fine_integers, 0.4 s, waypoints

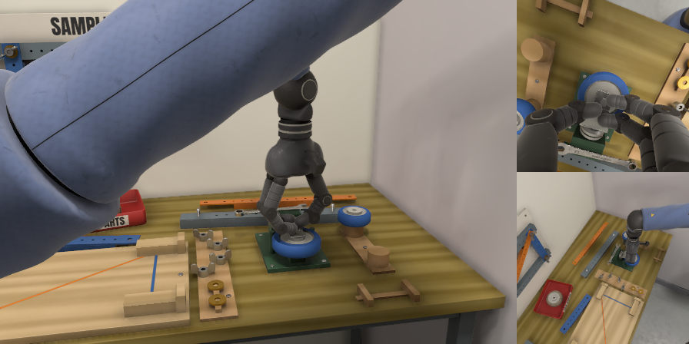R 420 -709 72, -1 0 -100, -12 99 0, 0, tips 0 -13 159, 15 14 161, -15 3 157. Base. Camera -316 -415 434, 91 -28 -30, -30 -96 -2
41989,-70881,7224,1826,-31283,-14,0,0,-1297,15886,1517,1385,16119,-1517,287,15663,0,0,0

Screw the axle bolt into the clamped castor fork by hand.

41710,-71495,7043,-10630,-29481,71,0,0,-429,15360,1517,437,15664,-1517,319,15668,9,-9,4
